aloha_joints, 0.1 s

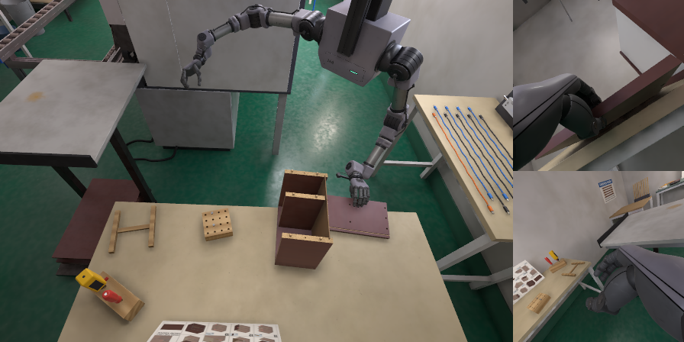R joints -11 81 76 152 -34 -8, 501 -578 1059, 41 77 -50, 88 -47 0, 42, tips 15 18 125, 23 76 126, 5 76 125, -13 76 122, -34 76 109. L joints -26 10 70 -131 -61 155, 329 379 793, 71 52 -48, -39 -28 -88, 14, tips 15 -35 123, 22 -63 125, 5 -64 125, -12 -63 122, -31 -60 110. Torso joints 506. Base. Camera 1132 452 1855, -46 -41 -79, -69 72 3
[-0.454, 0.182, 1.220, -2.286, -1.064, 2.713, 0.14, 0.015, -0.035, 0.123, 0.022, -0.063, 0.125, 0.005, -0.064, 0.125, -0.012, -0.063, 0.122, -0.031, -0.060, 0.110, -0.198, 1.422, 1.335, 2.655, -0.601, -0.140, 0.44, 0.015, 0.018, 0.125, 0.023, 0.076, 0.126, 0.005, 0.076, 0.125, -0.013, 0.076, 0.122, -0.034, 0.076, 0.109, 0.506, 0.000, 0.000, 0.000]

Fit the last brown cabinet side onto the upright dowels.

[-0.505, 0.201, 1.367, -2.176, -0.961, 2.594, 0.00, 0.024, -0.081, 0.091, 0.019, -0.032, 0.109, 0.005, -0.046, 0.116, -0.011, -0.053, 0.118, -0.031, -0.061, 0.110, -0.199, 1.422, 1.336, 2.655, -0.599, -0.140, 0.44, 0.015, 0.018, 0.124, 0.023, 0.076, 0.126, 0.005, 0.075, 0.125, -0.014, 0.076, 0.122, -0.035, 0.076, 0.109, 0.506, 0.000, 0.000, 0.000]
